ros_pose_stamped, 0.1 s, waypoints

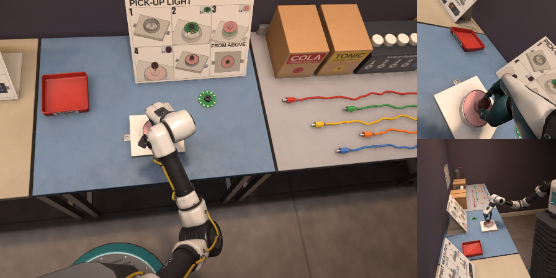R 503 -369 79, 0 1 -100, 97 26 0, 11, tips 15 29 124, 15 65 125, 7 45 62, -10 42 56, -22 42 51. Base. Camera 82 -281 1075, 31 -22 -92, -32 -94 12
pose: {position: {x: 0.5034, y: -0.3688, z: 0.0792}, orientation: {x: -0.608, y: -0.794, z: -0.003, w: 0.001}}
gripper: {position: 0.0110}
thumb: {thumb_x: 0.0146, thumb_y: 0.0286, thumb_z: 0.1238}
index: {index_x: 0.0153, index_y: 0.0645, index_z: 0.1254}
middle: {middle_x: 0.0069, middle_y: 0.0447, middle_z: 0.0624}
ring: {ring_x: -0.0103, ring_y: 0.0422, ring_z: 0.0560}
little: {little_x: -0.0220, little_y: 0.0420, little_z: 0.0506}
base: {forward: 0.0000, left: 0.0000, turn_left: 0.000}

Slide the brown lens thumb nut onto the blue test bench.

pose: {position: {x: 0.5032, y: -0.3689, z: 0.0783}, orientation: {x: -0.612, y: -0.791, z: -0.003, w: 0.002}}
gripper: {position: 0.0000}
thumb: {thumb_x: 0.0163, thumb_y: 0.0403, thumb_z: 0.1206}
index: {index_x: 0.0175, index_y: 0.0506, index_z: 0.1214}
middle: {middle_x: 0.0069, middle_y: 0.0444, middle_z: 0.0633}
ring: {ring_x: -0.0101, ring_y: 0.0420, ring_z: 0.0563}
little: {little_x: -0.0216, little_y: 0.0420, little_z: 0.0504}
base: {forward: 0.0000, left: -0.0001, turn_left: 0.000}
